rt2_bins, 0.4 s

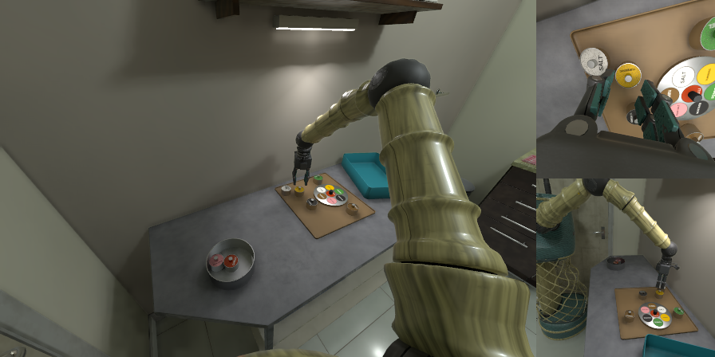R 850 -502 109, 0 1 -100, -41 -91 -1, 46. Base. Camera 132 -35 719, 76 -30 -58, -37 -93 0

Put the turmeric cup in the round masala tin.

0 130 124 122 128 128 128 151 128 128 128
